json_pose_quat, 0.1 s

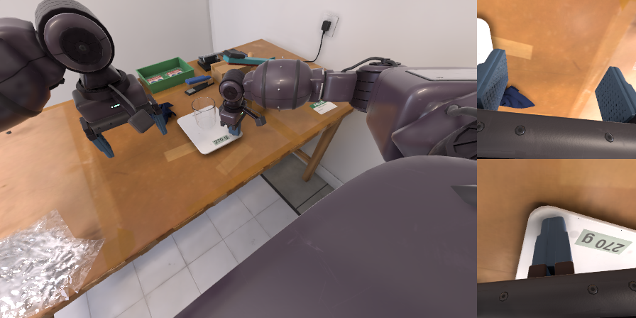R 643 -326 34, 1 0 -100, -48 88 -1, 0. L 568 -37 236, 0 0 -100, 0 100 0, 94. Camera 229 -44 502, 51 -36 -78, -58 -81 0
{"right": {"position": [0.643, -0.326, 0.034], "rotation": [0.003, -0.247, 0.969, -0.003], "gripper": 0.000}, "left": {"position": [0.568, -0.037, 0.236], "rotation": [0.000, 0.000, 1.000, 0.000], "gripper": 0.094}}

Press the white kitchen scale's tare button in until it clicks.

{"right": {"position": [0.643, -0.326, 0.028]}}
